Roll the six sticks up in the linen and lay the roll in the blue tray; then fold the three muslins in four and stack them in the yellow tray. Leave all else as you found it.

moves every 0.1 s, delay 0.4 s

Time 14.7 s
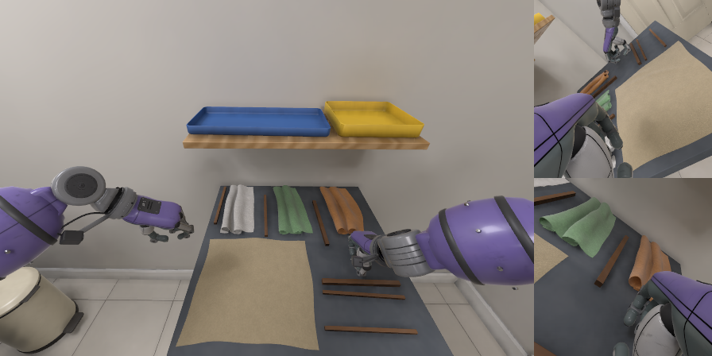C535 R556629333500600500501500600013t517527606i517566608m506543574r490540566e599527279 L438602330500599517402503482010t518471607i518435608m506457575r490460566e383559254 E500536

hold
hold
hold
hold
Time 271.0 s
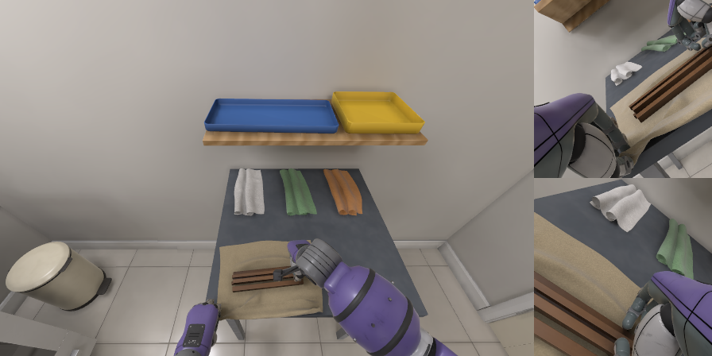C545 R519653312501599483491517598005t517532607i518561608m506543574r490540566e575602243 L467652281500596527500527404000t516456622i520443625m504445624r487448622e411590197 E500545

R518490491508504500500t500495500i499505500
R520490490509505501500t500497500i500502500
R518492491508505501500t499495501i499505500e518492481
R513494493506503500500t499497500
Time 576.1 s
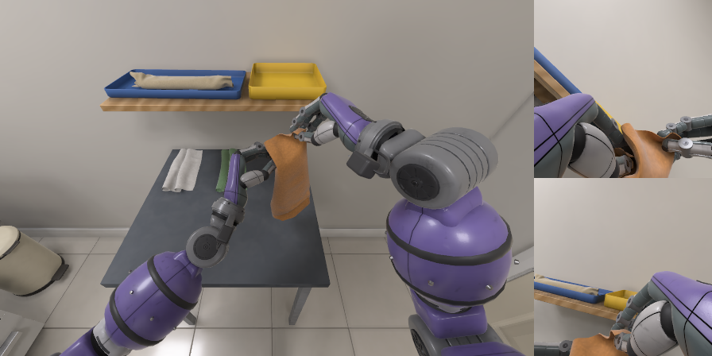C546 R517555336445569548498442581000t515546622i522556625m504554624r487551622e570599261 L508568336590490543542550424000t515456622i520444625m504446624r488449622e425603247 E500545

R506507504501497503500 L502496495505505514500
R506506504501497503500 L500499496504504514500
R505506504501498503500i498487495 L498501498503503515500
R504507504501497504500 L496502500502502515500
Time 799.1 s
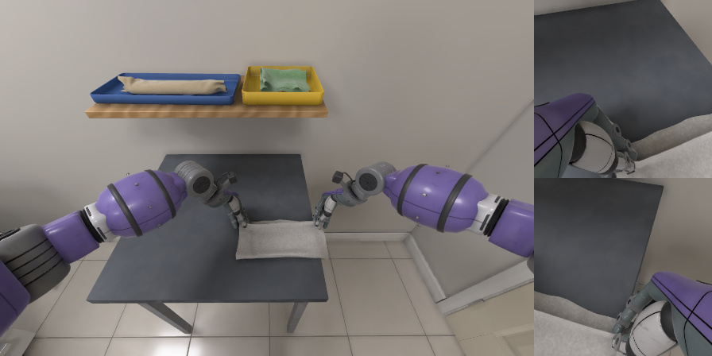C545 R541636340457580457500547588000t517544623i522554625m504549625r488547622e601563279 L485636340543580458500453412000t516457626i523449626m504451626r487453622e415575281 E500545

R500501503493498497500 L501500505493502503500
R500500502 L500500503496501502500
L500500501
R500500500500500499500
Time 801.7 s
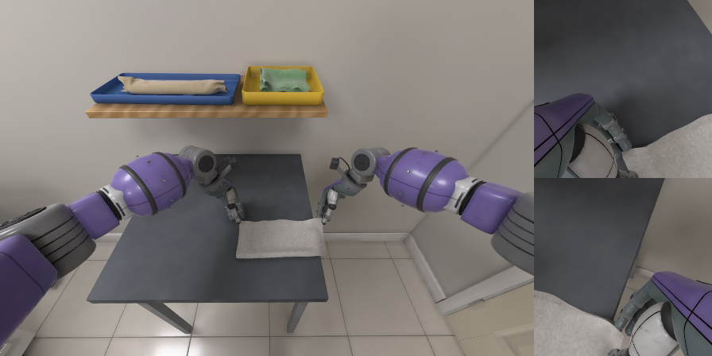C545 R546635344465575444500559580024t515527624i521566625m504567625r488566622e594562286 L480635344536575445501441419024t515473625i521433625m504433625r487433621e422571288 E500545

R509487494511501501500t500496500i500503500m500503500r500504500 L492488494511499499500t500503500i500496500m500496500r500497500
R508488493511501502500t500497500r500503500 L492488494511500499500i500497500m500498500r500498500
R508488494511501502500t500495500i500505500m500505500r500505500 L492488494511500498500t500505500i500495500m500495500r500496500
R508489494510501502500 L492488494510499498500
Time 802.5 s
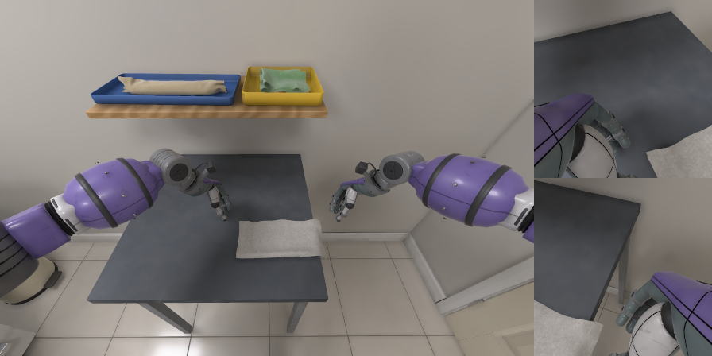C545 R554629344461584462500541591034t515523624i521571625m504571625r488572622e608558275 L471629344539584462500459409034t515477625i521429625m504429625r487428621e407569279 E500545

hold
hold
hold
R499500500
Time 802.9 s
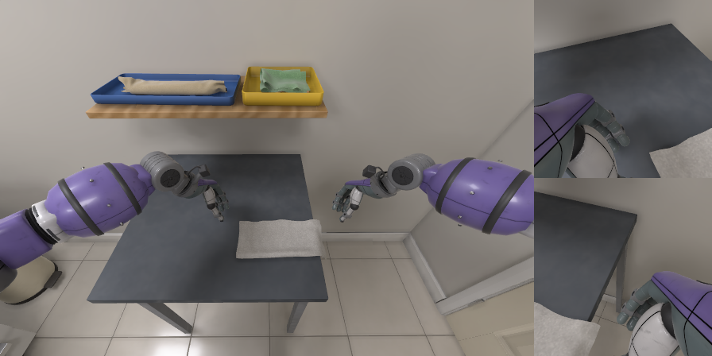C545 R556627343460586468500534594040t515519624i521575625m504574625r488575622e611557272 L470627343541586469501466406040t515481625i521426625m504426625r487426621e404569276 E500545

hold
hold
hold
R500500499 L500500499 B501500500
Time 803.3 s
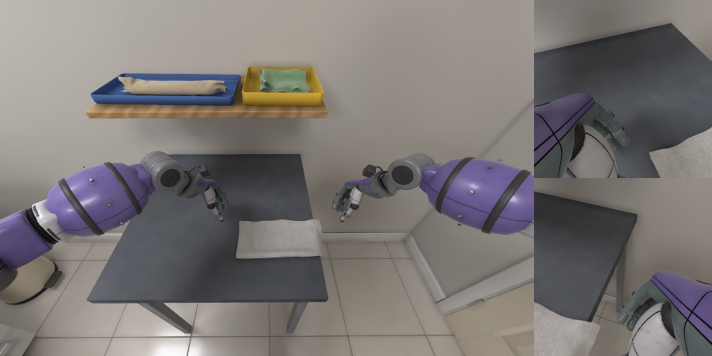C545 R556627343460586468500535594040t515519624i521575625m504574625r488575622e611557272 L470627343541586469501465406040t515481625i521426625m504425625r487426621e404569276 E500545

R500500497 L500500497 B503500500
R500500494 L499500495 B505499500
R499500492 L499500492 B508498500
R499500490 L498500490 B510498500
R498500489 L498500488 B512498500
R497500487 L498501487 B514498500
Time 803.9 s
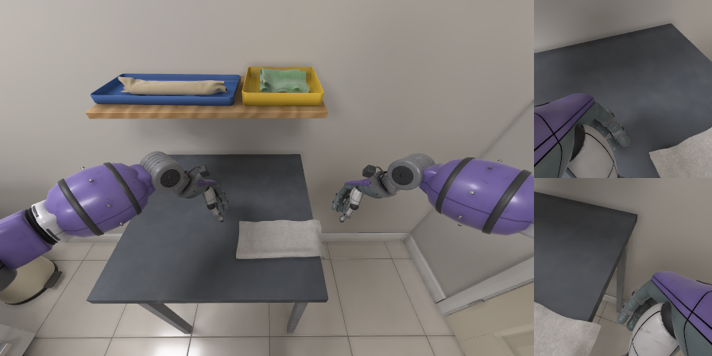C545 R556627343460586468500534594040t515519624i521575625m504574625r488575622e611557272 L470627343541586469501465406040t515481625i521426625m504425625r487426621e403569276 E500545

R498500485 L498500486 B515498501
R499501485 L498500485 B515498501
R498500484 L497500484 B515497500
R497500486 L497500486 B515497500
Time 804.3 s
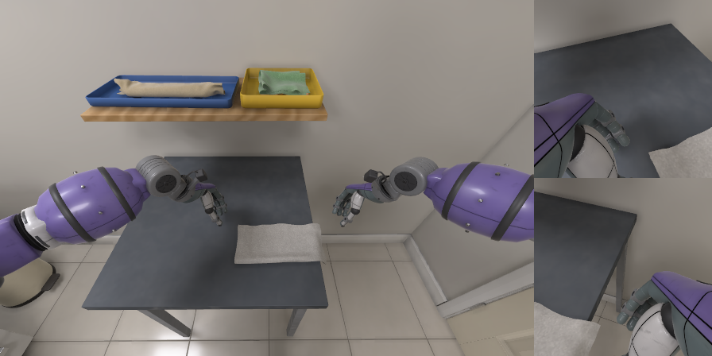C545 R552625335460586469500534594040t515519624i521575625m504574625r488575622e609554265 L466625336540586469500466406040t515481625i521426625m504425625r487426621e397567270 E500545

R498500487 L498500488 B514498500
R498500488 L499500489 B512498500
R498500490 L499500490 B509498500
R499499492 L498499492 B507499501
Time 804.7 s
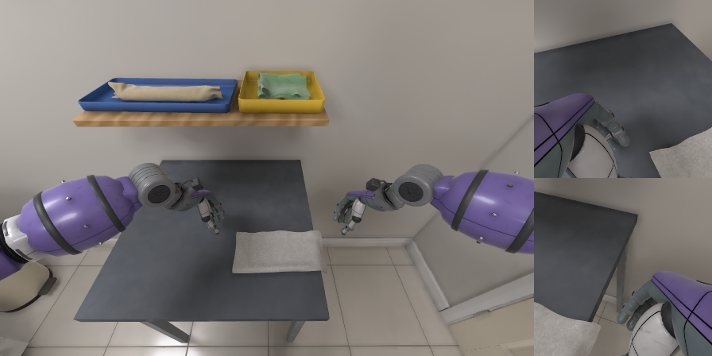C545 R551622329460586468499534594040t515519624i521575625m504574625r488575622e612551262 L465622329541586469501465406040t515481625i521426625m504425625r487426621e394563265 E500545

R500500496 L500500495 B505500500
R499500498
hold
hold
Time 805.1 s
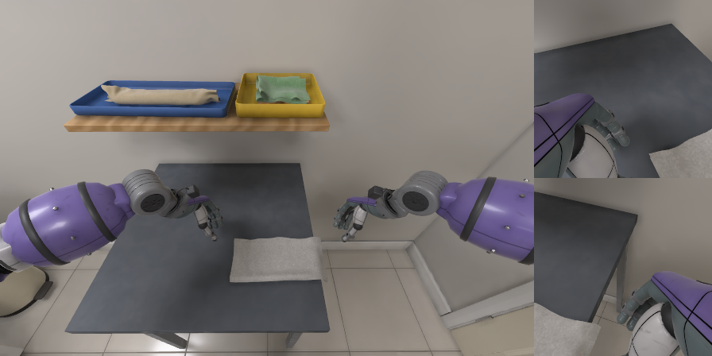C545 R550622323460586469500535594040t515519624i521575625m504574625r488575622e613551258 L464622325540586468500465406040t515481625i521426625m504425625r487426621e391563263 E500545

hold
hold
hold
R501501499500497502500 L502500499501503501500
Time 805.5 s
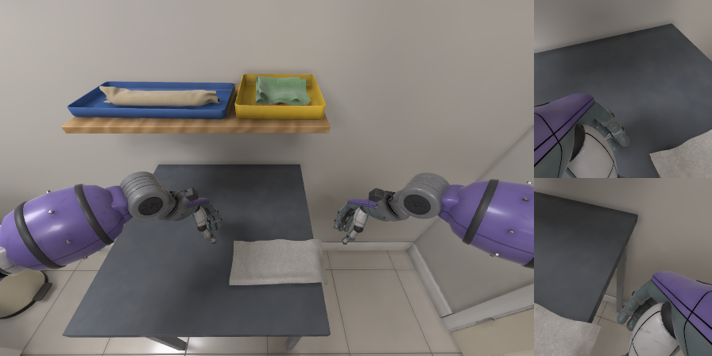C545 R552622322460586468500535594040t515519624i521575625m504574625r488575622e616550258 L466623323541586468500465406040t515481625i521426625m504425625r487426621e393563262 E500545

R502503498501493504500 L504500497503507501500
R503505498502489506500 L506500496505512502500
R503505498502485507500 L507500495506515503500t500502500i500498500m500498500r500498500
R503505497502484508500 L508499494507516503500
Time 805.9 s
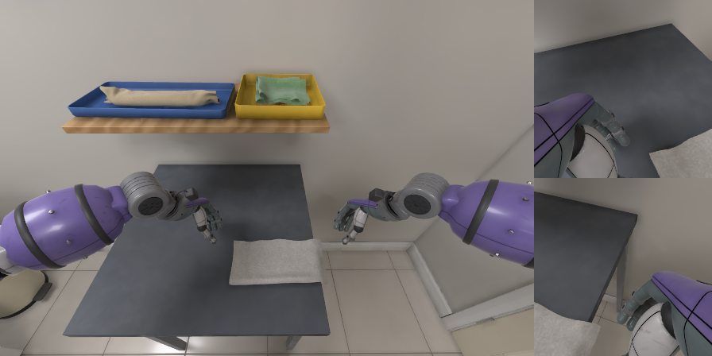C545 R552622323460586468500535594040t515519624i521575625m504574625r488575622e616550258 L466623323540586468500465406040t515481625i521426625m504425625r487426621e393563262 E500545

R503506497503484508500 L508500494507517503500
R504507497503484508500 L508500494507517503500
R504506498503484509500 L509500494507517503500
R504506497502483509500 L509500494507517503500
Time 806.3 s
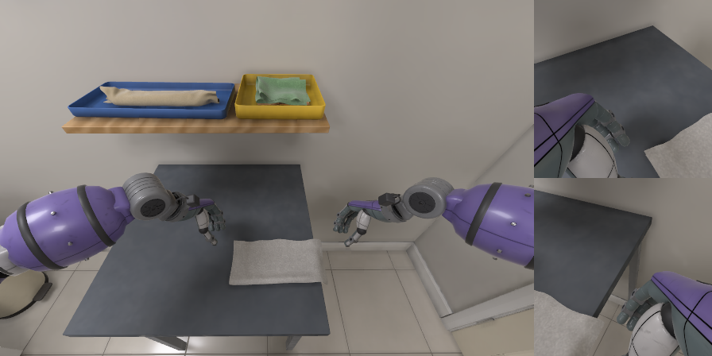C545 R553624322458584465486533594040t515519624i521575625m504574625r488575622e616551257 L467623322534588468489470405040t515481625i521425625m504425625r487426621e393563263 E500545

R503506497502484508500t500502500i500498500m500498500r500498500 L508500494506516503500t500503500i500498500m500498500r500497500
R503505497503484508500t500505500i500497500m500499500 L508499494506516503500
R502505497505486508500t500502500i500498500m500499500 L508500494507516503500
R501505496509489508500t500504500i500497500m500499500 L508500493507517503500
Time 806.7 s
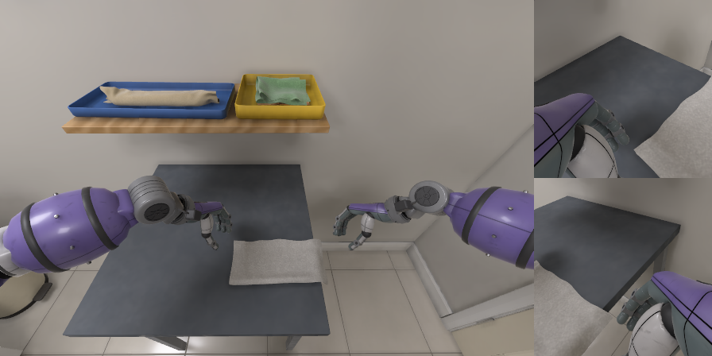C545 R554626320457580457458525588040t515519624i521575625m504574625r488575622e615555257 L471623320521593471465480409044t515482625i521424625m504424625r487424621e394563264 E500545

R501505495512492507500t500499500i501500500 L508500493507517503500
R501505494515494507500i500501500 L508500494507516503500
R500505494516496507500 L508500493506516503500t500502500i500497500m500498500r500498500e502496506
R499505494516496507500e504505486 L508500493506517503500m500497500
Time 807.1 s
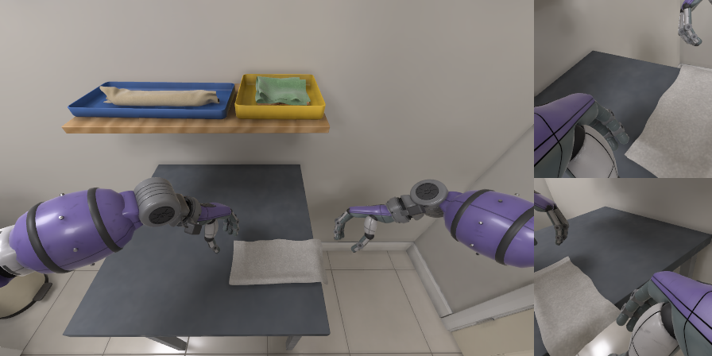C545 R555628319458577451438515577035t515523624i521572625m504573625r488573622e611561260 L474623317511597477445486418048t515485625i521422625m504422625r487421621e394563265 E500545

R499505495516496508500e502506487 L508500493507517503500r500498500
R499505495516496508500 L509501492506516503500
R500506494517497508500 L510502491506517502500t500503500i499498500m500498500r500497500
R500506494517497507500 L513503487504517500500
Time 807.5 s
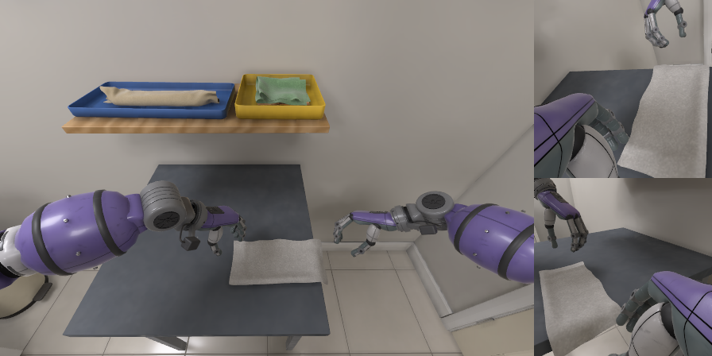C545 R555630317454581463430492571035t515522624i521572626m504572625r488573622e612564255 L477623315502599485427491432049t515486625i522421625m504421625r487420621e395563266 E500545

R499506494516496507500 L516506483502517499500
R499506495516496507500e492519488 L519507482501518498500i500499500
R499506495517496508500e489523486 L520508481501518497500t501502500i500497500m500497500r500498500
R500506494517496508500e486524487 L520507480501518497500t501503500r500497500
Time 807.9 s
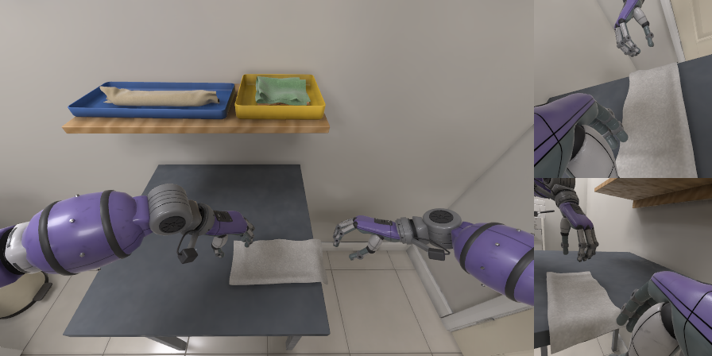C545 R555632315447582481428469562036t515522624i521573626m504572625r488573622e612567249 L480623312495600495413493452054t515487625i521419625m504418625r487418621e396562268 E500545

R499506494516496507500e485522490 L519508480501517497500
R499507494516496507500e483522493 L515508485500514498500
R499507495516496507500e482521496 L510509490500509498500
R499507495516496508500 L506509495500505499500
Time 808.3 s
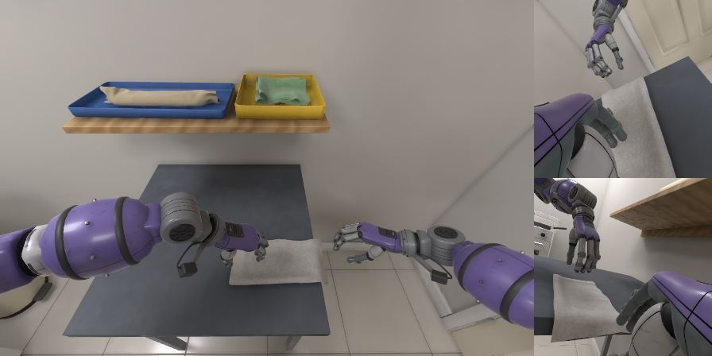C545 R554635314439579497430448548036t515522624i521573626m504572625r488573622e609575243 L488626304497600499403497475058t515490625i521416625m504417625r487416621e399564270 E500545

R499506495516496507500 L502509498
R499506495516496507500 L500508500
R500507496515496507500 L499507500
R499506497512496506500 L500506500
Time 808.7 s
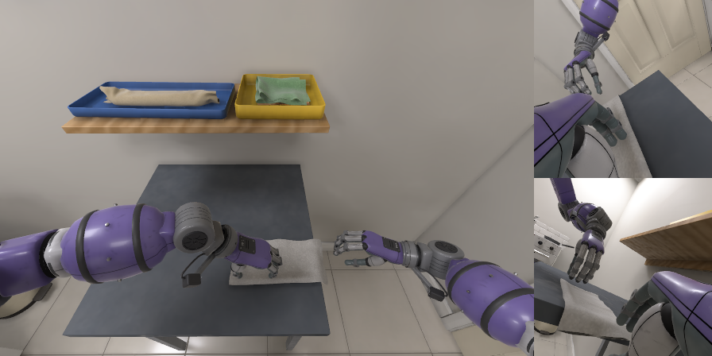C545 R554637312431571512434431530036t515522624i521573626m504572625r488573622e602584240 L494629298500600500400500496062t515492625i521415625m504415625r487414621e403567272 E500545

R499504498509497504500 L500505500
R500502499505499502500 L500504500
L500504500
R500500500 L500504500
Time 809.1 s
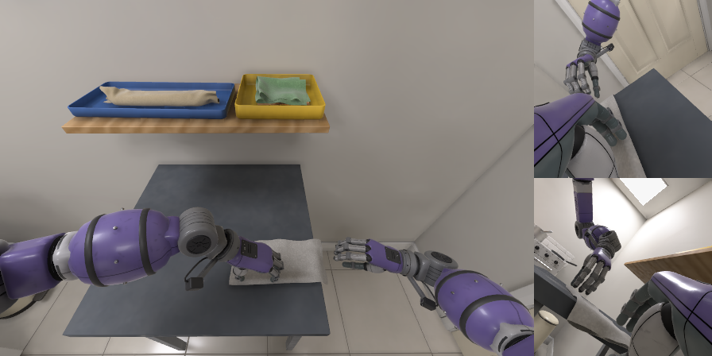C545 R553639310423559523441420509036t515522624i521573626m504572625r488573622e595589243 L495633298500600500400500497063t515492625i521415625m504415625r487414621e404568272 E500545

hold
L500501500
hold
hold
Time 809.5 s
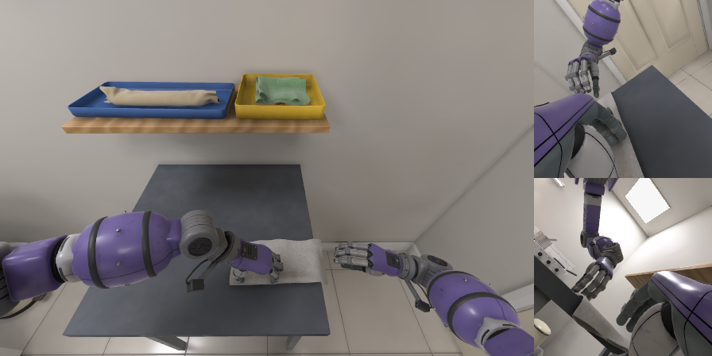C545 R553640310420554526444417500036t515522624i521573626m504572625r488573622e592591245 L495634298500600500400500497063t515492625i521415625m504415625r487414621e404569272 E500545

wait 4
R498501500500500501500
R495502500
R491502500500500503500
R489502500500500504500t500498500i500502500m500502500r500502500
R488502501500500504500
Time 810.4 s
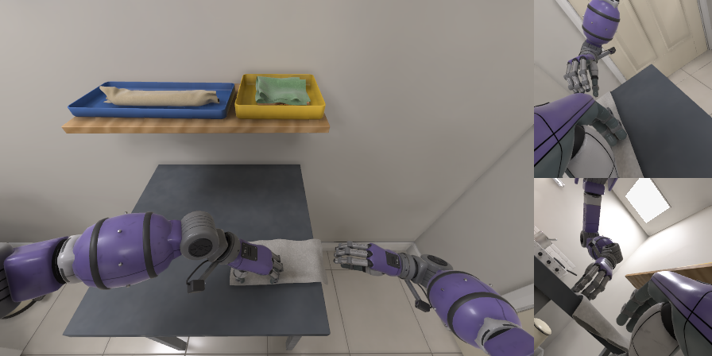C545 R553640310420554526444417500036t515522624i521573626m504572625r488573622e592591245 L495635298500600500400500497063t515492625i521415625m504415625r487414621e404569272 E500545

R488502501500500504500t500498500
R488501501500500503500
R488501501500500502500
R488501500
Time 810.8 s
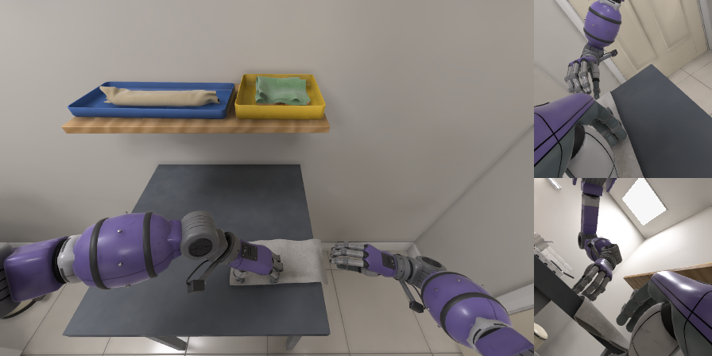C545 R550641310418551526447415500037t515521624i521573626m504573625r488573622e590592246 L495635298500600500400500497063t515492625i521415625m504415625r487414621e404569272 E500545

R489500499
R489500499
R489500500
R488499500
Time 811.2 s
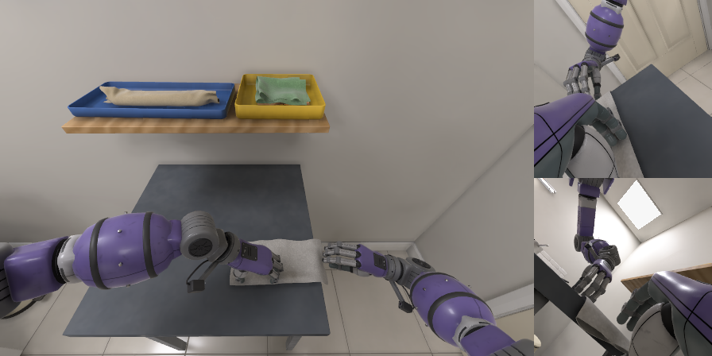C545 R545641310416547526451413500040t515520624i521574626m504574625r488575622e586594247 L495635298500600500400500497063t515492625i521415625m504415625r487414621e404569272 E500545

R489499500
R491499500
R494498500
R498497500
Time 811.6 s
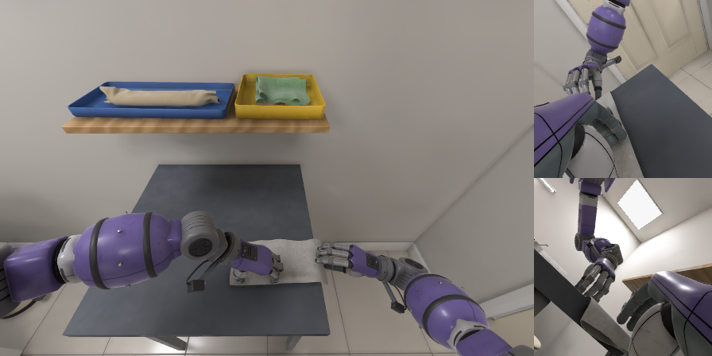C545 R540641310416547526451413500040t515520624i521574626m504574625r488575622e585595246 L495635298500600500400500497063t515492625i521415625m504415625r487414621e404569272 E500545

R501496500t500502500i500498500m500498500r500498500
R502496500t501505500i500497500m500499500
R503496500t500502500i500498500m500499500
R503496500t500505499i500497499m500499500r500495500
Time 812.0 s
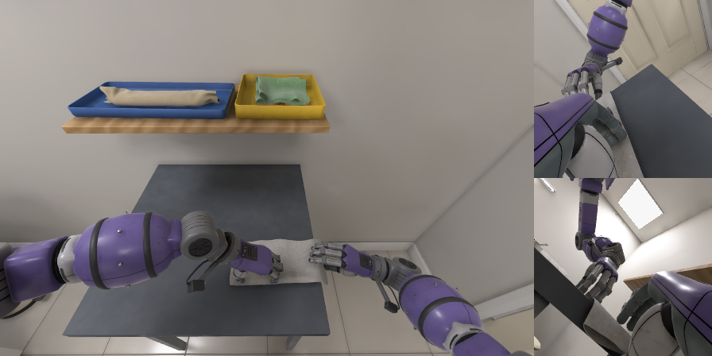C545 R536641310416547526451413500040t515520624i521575626m504574625r488575622e585596244 L495635298500600500400500497063t515492625i521415625m504415625r487414621e404569272 E500545

R503497500t500501500i500497500m500498500r500497500
R503497500t500501500i500499500m499500500r500495500
R503497500t501508499i500495500m500498500
R503498500t500500501i500499500m500500501r500499500
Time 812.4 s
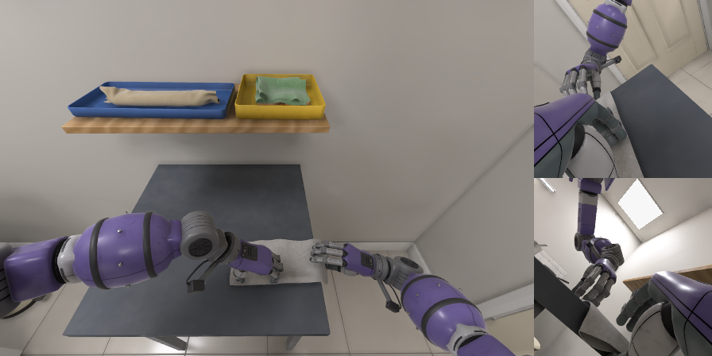C545 R537639310416547526451413500035t515523624i521572626m504573625r488573622e586596243 L495635298500600500400500497063t515492625i521415625m504415625r487414621e404569272 E500545

R503498500t500506499i500496499m500497500r500497500
Rt499499501i500499500m500498500r500499500
R501498500t500503500i500496500m500494499r500497500
Rm500495500
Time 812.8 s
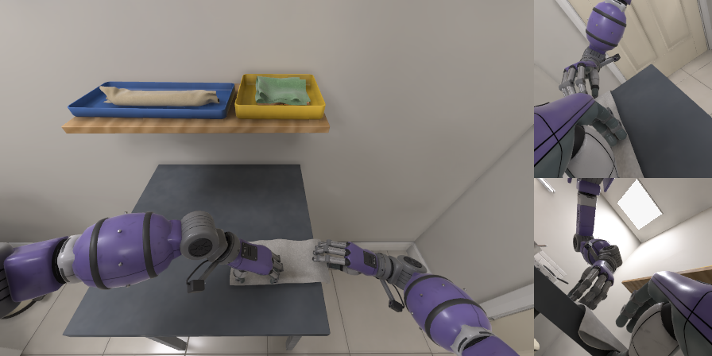C545 R538638310416547526451413500031t515525624i521570625m504572625r488568622e587595242 L495635298500600500400500497063t515492625i521415625m504415625r487414621e404569272 E500545

Rm500495500
R500499500t500504499i500499500m500500499r500496500
Rt501511497i500495499m500499499
Rt500501500i500499500m500499500
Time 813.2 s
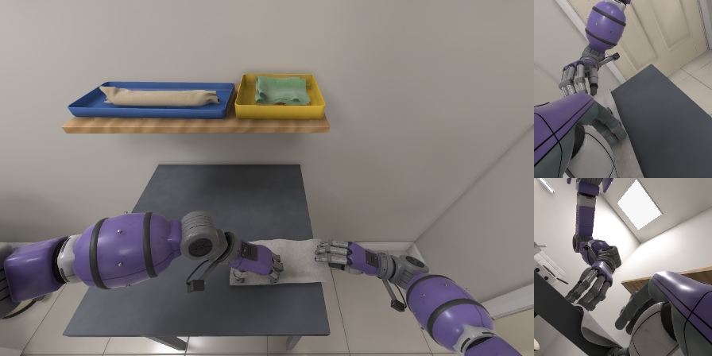C545 R539637310416547526451413500023t515529624i521566625m504568625r488566622e588595242 L495635298500600500400500497063t515492625i521415625m504415625r487414621e404569272 E500545

Rt500503499i500498499m500497500r500497500
Rt499494502i500503501m500499501r500503500
hold
hold
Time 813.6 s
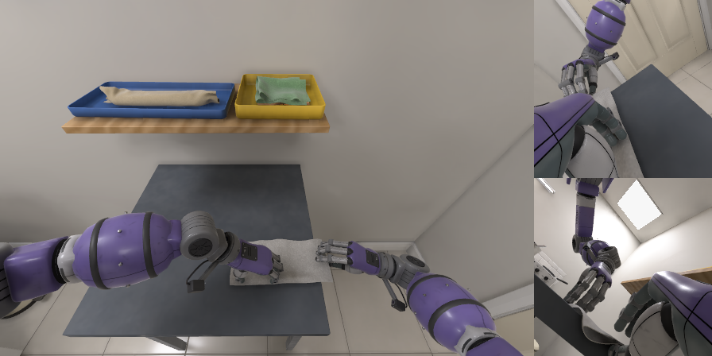C545 R539636310416547526451413500014t516534623i521562625m504565624r488562622e588595242 L495635298500600500400500497063t515492625i521415625m504415625r487414621e404569272 E500545

hold
hold
hold
hold
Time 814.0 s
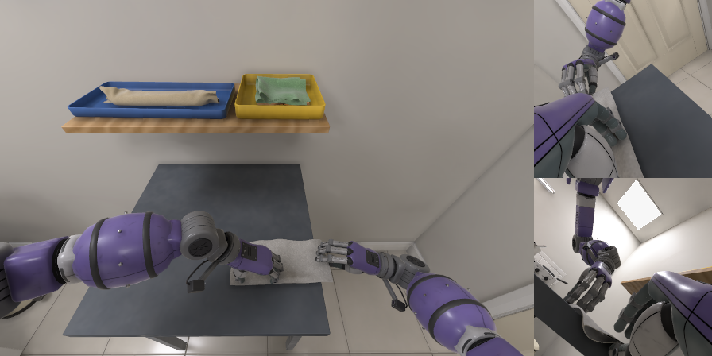C545 R539636310416547526451413500016t515532624i521563625m504563625r488563622e588595242 L495635298500600500400500497063t515492625i521415625m504415625r487414621e404569272 E500545

R500500500500500499500t500503500i500497500m500497500r500497500
R500500500500500498500t500505499m500499500r500494500
R500500500500500498500t501511497i500494498m500497499r500494500
R499501500500500498500t500503500i500496500m500496500
R500501500500500498500t500503499i500497499m500498499r500497500
R500501500t500496502i500501501m500499501
R501501500500500499500t500501501i500496500m500496500r500495500
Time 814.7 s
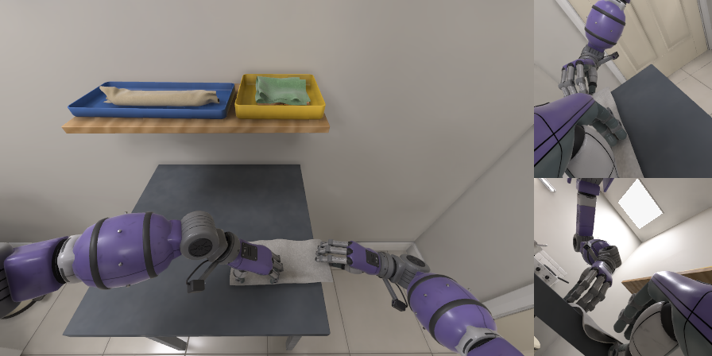C545 R539637310416548526450413500013t515533624i521561626m504561625r488561622e588595241 L495635298500600500400500497063t515492625i521415625m504415625r487414621e404569272 E500545

R500501500500500499500t500502501i500497501r500495500
R500501500t500505500i500495500m500495500r500494500
Rt500505500i500495500m500495500r500494500
Rt500506500i500494499m500495500
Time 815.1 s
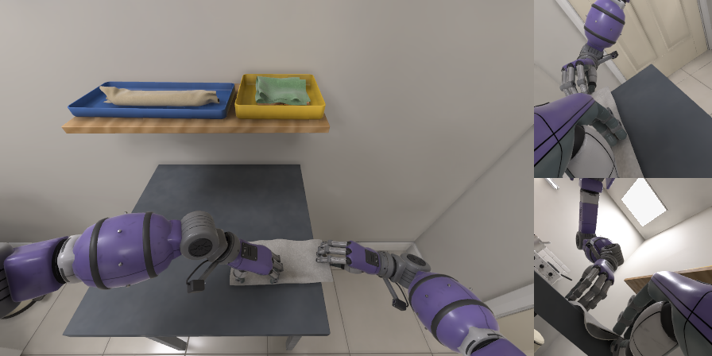C545 R539637310417550526448415500005t515538623i521557625m504559625r488557622e589594241 L495635298500600500400500497063t515492625i521415625m504415625r487414621e404569272 E500545

Rt500507499i500493498m500494499
Rt500505498m500496499
Rt501514495i499491497m501496498
Rt502523491i499487495m501494496
